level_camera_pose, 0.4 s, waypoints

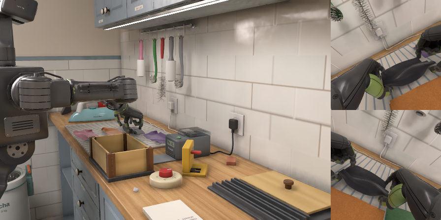R -154 359 1558, 1 96 29, 90 -14 42, 25, tips 15 19 124, 15 75 126, 6 43 74, -10 40 66, -21 39 59. L -214 356 1682, 22 96 -18, -89 13 -43, 25, tips 15 -19 124, 15 -74 126, 7 -44 74, -10 -40 66, -22 -39 60. Base. Camera 406, 0 17 99, 100 1 0
R461590640501596529590486542025t500500500i500500500m500500500r500500500l500500500 L446589670522596482411513457025t500500500i500500500m500500500r500500500l500500500 B500500500

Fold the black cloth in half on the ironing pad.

R462582639494597525590495543027 L447581671515597481410505457027t500502500
